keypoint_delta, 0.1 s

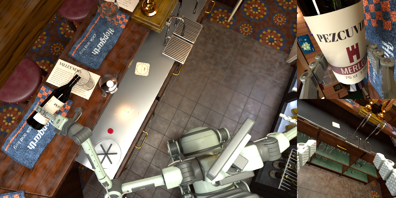R 615 918 215, -82 30 48, 41 -27 87, 116. L -473 917 170, -83 32 46, 28 95 -15, 71. Camera 1273, -1 97 24, 100 1 0

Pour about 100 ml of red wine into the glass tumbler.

R501500500500500499500500499 L502496499498491502503509498
